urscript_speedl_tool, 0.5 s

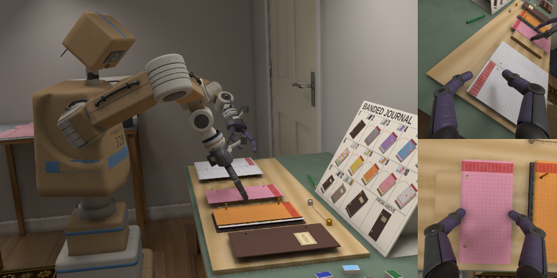R 65 424 1209, 42 90 4, 11 0 -99, 81, tips 0 -50 146, 0 48 147. L 114 391 1563, 30 62 -73, -74 -34 -58, 55, tips 0 36 146, 0 -35 146. Base. Camera 465, -1 22 98, 100 6 0

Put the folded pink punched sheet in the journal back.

speedl(in_tool([0.009, 0.000, -0.021, 0.00, 0.00, 0.00]), a=5) # right
rq_move(120) # right
set_thumb([0.000, 0.005, 0.000]) # right
set_index([0.000, -0.008, 0.000]) # right
speedl(in_tool([0.000, 0.000, 0.000, 0.00, 0.00, 0.00]), a=5) # left
rq_move(143) # left
set_thumb([0.000, 0.000, 0.000]) # left
set_index([0.000, 0.000, 0.000]) # left
set_base([0.000, 0.000, 0.000])
